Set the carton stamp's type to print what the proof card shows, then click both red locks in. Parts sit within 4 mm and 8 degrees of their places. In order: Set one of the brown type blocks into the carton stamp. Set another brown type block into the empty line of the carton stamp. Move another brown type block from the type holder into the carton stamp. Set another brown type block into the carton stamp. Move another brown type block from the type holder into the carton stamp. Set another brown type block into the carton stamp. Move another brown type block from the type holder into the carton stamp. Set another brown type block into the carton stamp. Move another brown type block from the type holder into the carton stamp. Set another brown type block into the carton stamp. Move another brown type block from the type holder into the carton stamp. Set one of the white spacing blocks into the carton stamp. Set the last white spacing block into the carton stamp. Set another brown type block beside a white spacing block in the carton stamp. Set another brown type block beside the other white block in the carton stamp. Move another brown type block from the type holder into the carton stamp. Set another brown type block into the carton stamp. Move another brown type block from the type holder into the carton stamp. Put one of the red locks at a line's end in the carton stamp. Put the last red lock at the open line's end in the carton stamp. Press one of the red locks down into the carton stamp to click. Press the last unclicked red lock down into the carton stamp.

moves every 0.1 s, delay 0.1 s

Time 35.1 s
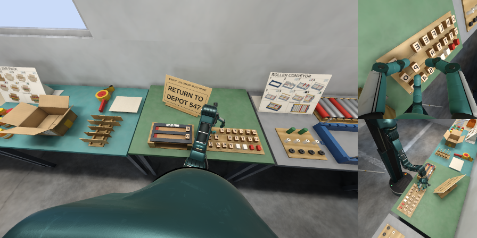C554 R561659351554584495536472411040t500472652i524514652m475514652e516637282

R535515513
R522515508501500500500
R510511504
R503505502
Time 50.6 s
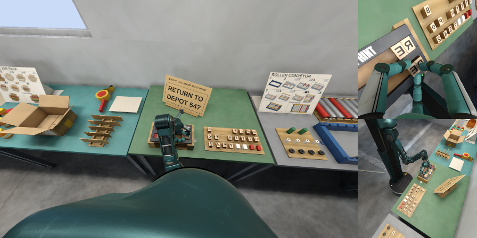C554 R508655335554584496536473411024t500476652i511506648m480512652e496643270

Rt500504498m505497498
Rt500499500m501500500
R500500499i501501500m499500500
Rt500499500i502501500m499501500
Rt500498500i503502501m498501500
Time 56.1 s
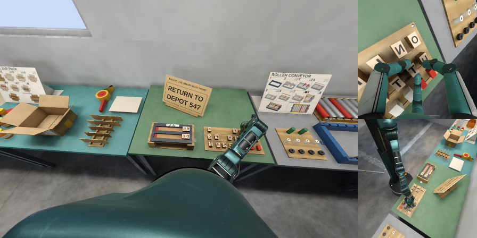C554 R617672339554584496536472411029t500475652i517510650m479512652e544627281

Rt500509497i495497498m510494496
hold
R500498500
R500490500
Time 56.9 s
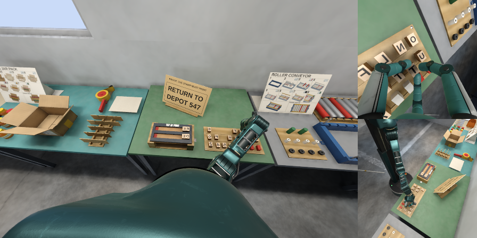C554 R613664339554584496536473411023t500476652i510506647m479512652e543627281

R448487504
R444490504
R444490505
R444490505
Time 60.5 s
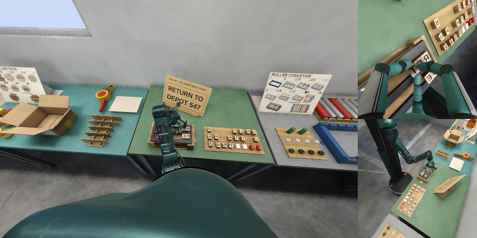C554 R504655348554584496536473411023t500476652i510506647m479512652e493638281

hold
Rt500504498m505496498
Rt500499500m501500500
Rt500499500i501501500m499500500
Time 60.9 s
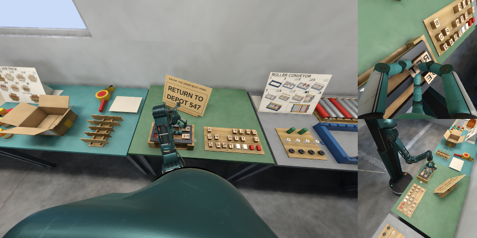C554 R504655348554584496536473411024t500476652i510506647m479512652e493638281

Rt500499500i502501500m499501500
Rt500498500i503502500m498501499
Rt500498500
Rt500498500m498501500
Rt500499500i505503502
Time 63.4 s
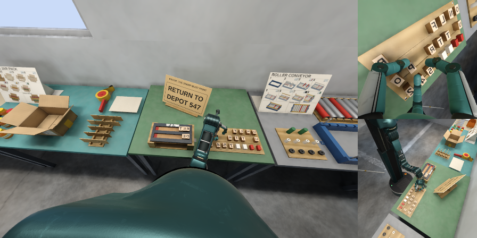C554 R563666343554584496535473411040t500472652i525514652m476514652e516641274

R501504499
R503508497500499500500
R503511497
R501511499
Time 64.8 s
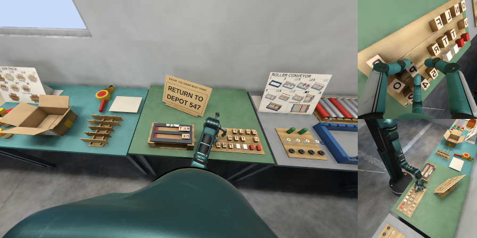C554 R564672342554584496536473411035t500474652i523513652m478513652e515642272

Rt500502499i498499499m503498498
Rt500506498i495497498m508495497
Rt500509497i491495496m512493496
Rm510494496
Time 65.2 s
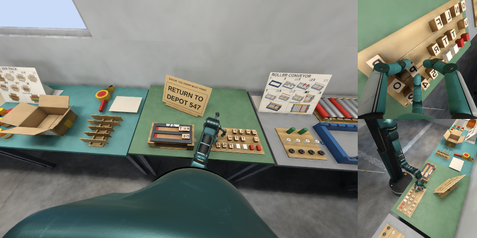C554 R564672342554584496536473411031t500475652i519511651m479512652e515642272

Rt500509497m510494496
hold
hold
hold
R500495500
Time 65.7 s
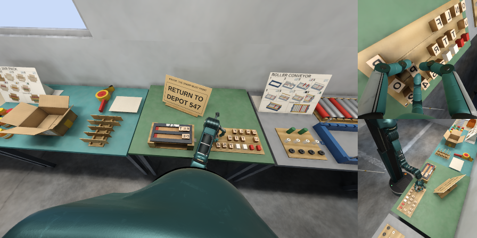C554 R564672342554584496536473411025t500476652i512507648m479512652e515642272

R500487500
R494477499
R481471498
R467470496
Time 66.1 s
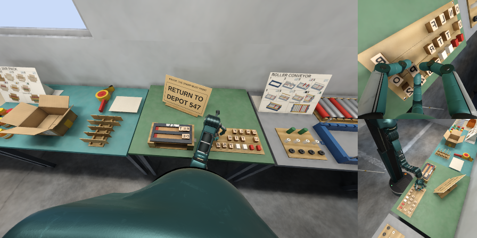C554 R562665342554584497536473411024t500476652i512507648m479512652e515641273

R457472495
R452475494
R450477494
R449480494
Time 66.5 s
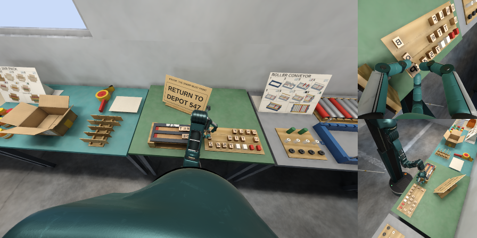C554 R544653340554584497536473411024t500476652i512507648m479512652e510641275

R448484494
R446490494
R445495494
R446499494
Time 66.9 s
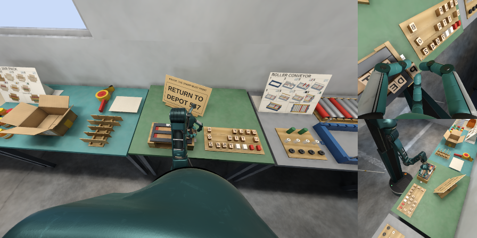C554 R521648337554584497536473411024t500476652i512507648m479512652e501641276

R448500494
R460505496500501500500
R478512498
R493514499
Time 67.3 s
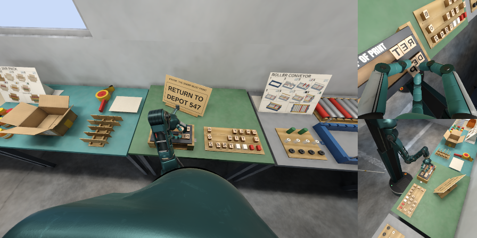C554 R502649335555584497536473411024t500476652i512507648m479512652e493640276

hold
hold
R500500500
hold
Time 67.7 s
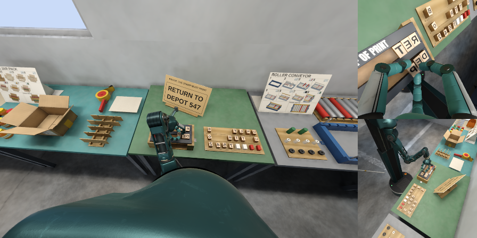C554 R501651335554584496536473411024t500476652i512507648m479512652e492641274

R500501500
R501502500
R502503500500500501500
R502504500
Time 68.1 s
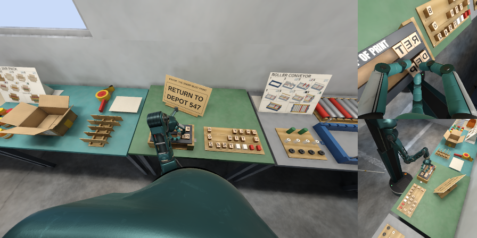C554 R502652335554584496536473411024t500476652i512507648m479512652e493641273

R502505500
R501505500
R501505500
R502504500
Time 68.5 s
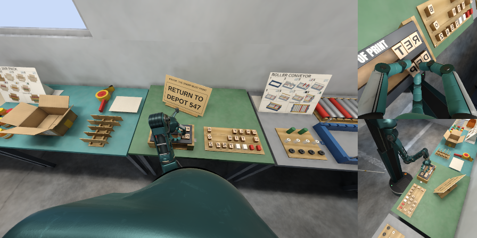C554 R502654335554584496536473411024t500476652i512507648m479512652e493642272

R502503500
R502502500
hold
R501500499
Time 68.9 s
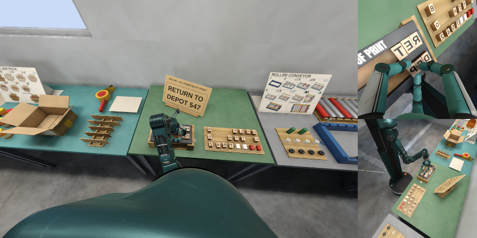C554 R503655335554584496536473411024t500476652i512507648m479512652e494642271

hold
hold
hold
Rt500504498m505497498
Rt500501500m501500500
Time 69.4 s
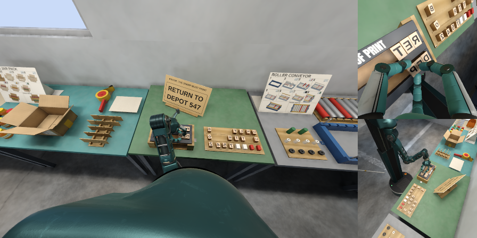C554 R503655335554584496536473411024t500476652i512507648m479512652e494642271

Rt500499500i501501500m499500500
Rt500498500i502501500m499501500
Ri503502500m498501499
Rt500498500
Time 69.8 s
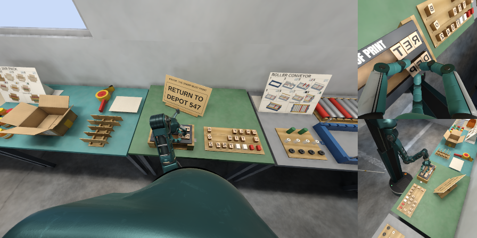C554 R503655335554584496536473411028t500473652i513507648m477513652e494642271

hold
Ri505503502
R500499500i507504503m499501501
Ri507504503
R500494500i506503503
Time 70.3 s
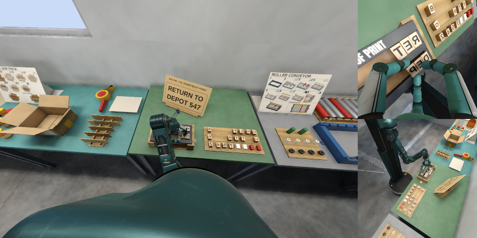C554 R503655335554584496536473411035t500472652i518511650m476514652e494642271

R501487500
R511484500
R528487501i501501500
R542492501
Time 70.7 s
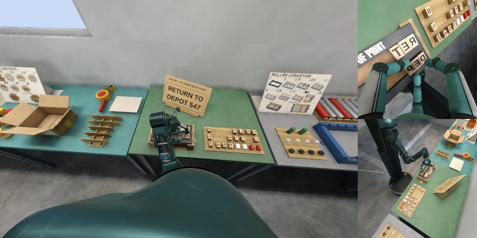C554 R505651335554584497536474410039t500472652i524514652m475514653e494641274

R550496501
R554500501
R554502502
R553504502500500499500
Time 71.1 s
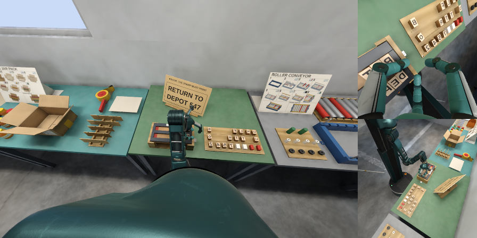C554 R525649335553584496536473411040t500472652i524514652m475514653e502642275

R552506502
R553508502
R553508502
R552508501
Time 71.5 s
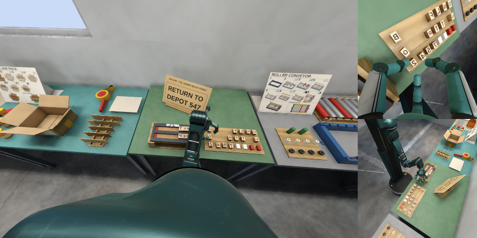C554 R547651336554584496536473411040t500472652i524514652m475514653e511641274

R552508502
R553508502
R553508502
R553508501
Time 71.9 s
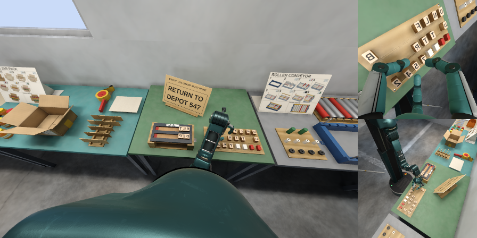C554 R570655337554584496536473411040t500472652i524514652m475514653e520639276

R552508501500499499500
R552508502
R552508502
R553508502
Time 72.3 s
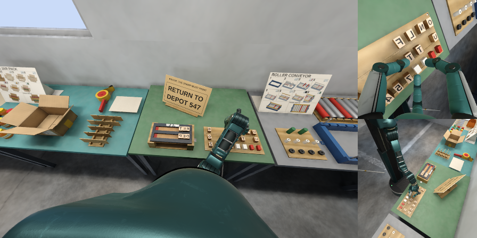C554 R592659338554584496536472411040t500472652i524514652m475514653e531635278

R552508502
R551508502
R549508502
R539508501
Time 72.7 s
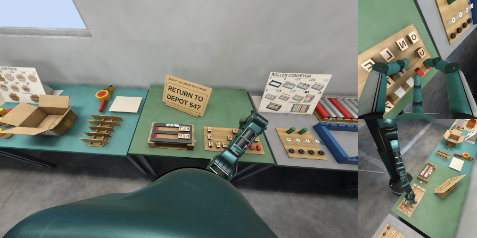C554 R614662339554584496536472411040t500472652i524514652m475514653e543627281

R525510501
R511509501
hold
R500500501
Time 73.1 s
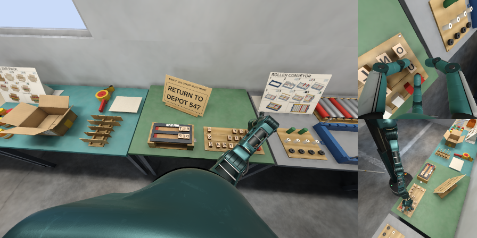C554 R626666339554584496536472411040t500472652i524514652m475514653e551620283

hold
R500500500
R500503499
R502507498500499500500
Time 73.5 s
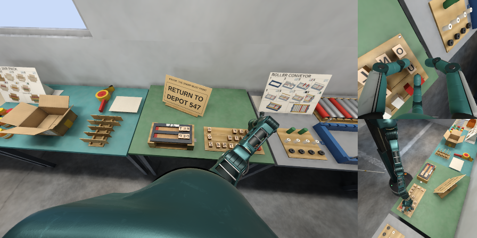C554 R627666339555584496536473411040t500472652i524514652m475514653e551620283

R502510497
R501510498500499500500
R500509499
R500507500
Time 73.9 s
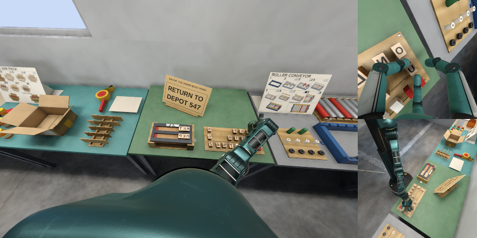C554 R627670338555584497537473411040t500472652i524514652m475514653e551621282

R501504500
hold
R500500500
hold
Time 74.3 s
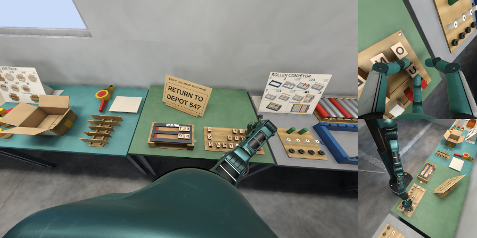C554 R627672338555584497537473411040t500472652i524514652m475514653e551621282

hold
Rt500505500i496498500m504497500
hold
Rt500505500i496498500m505497500
Rt500501499i499499499m503498498
Rt500505498i495497498m507496497
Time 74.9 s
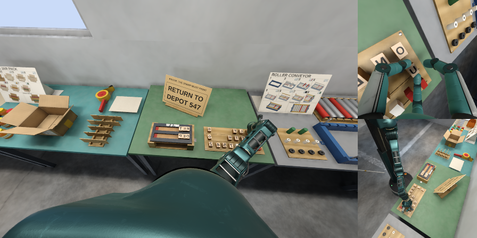C554 R627672338555584497537473411033t500475653i521512652m478513653e551621282

Rt500508496i492495496m511494495
Rt500509496i492495496
Rt500509496i494497497m511494495
Rt500509497i497498499
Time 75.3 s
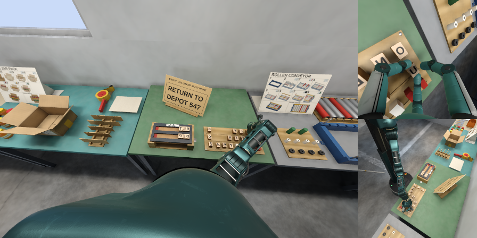C554 R627672338555584497537473411025t500476652i513507648m479512652e551621282

hold
R500495500
R500487500
R493480500
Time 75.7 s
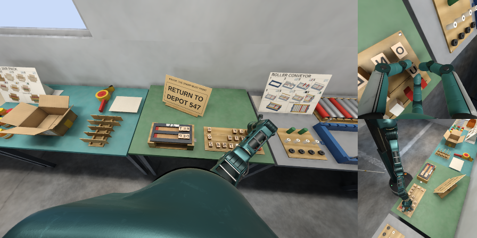C554 R627670338555584497537473411024t500476652i511506648m479512652e551621282

R480476501
R465479503
R454485504
R448490504
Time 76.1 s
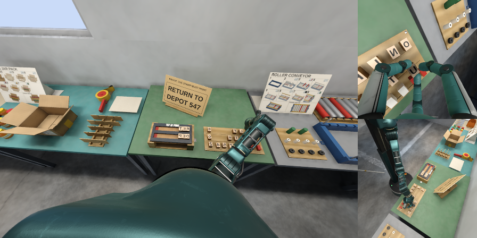C554 R617661339555584498537473411024t500477652i511506648m479512652e547625282

R446492504
R447492505
R447492505
R447492504
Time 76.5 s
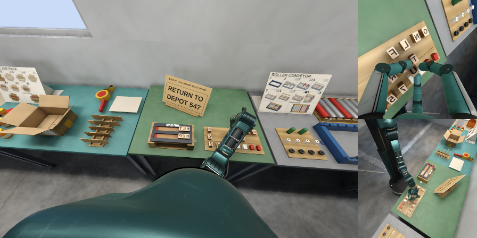C554 R595658341555584498537473411024t500477652i511506648m479512652e534633280

R447492504
R447491505
R447491505499501500500
R447492504
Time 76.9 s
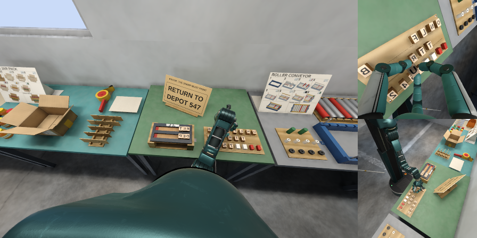C554 R572654343555584497537473411024t500477652i511506648m479512652e523637279

R447492504500501501500
R447492504
R447491504
R447492504
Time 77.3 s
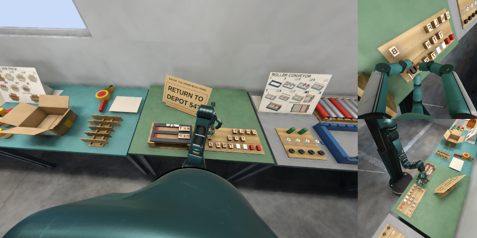C554 R550650344554584497536473411024t500477652i511506648m479512652e513638280

R447493505
R447494505
R447496505
R447498504500501500500
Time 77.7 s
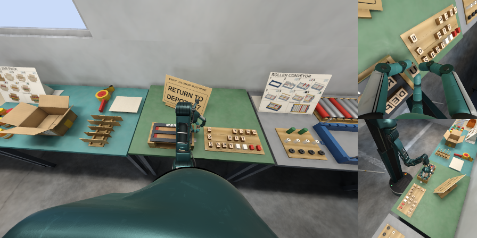C554 R527648346554584497536473411024t500477652i511506648m479512652e504638282

R447499504
R448500504
R450500504
R461505503
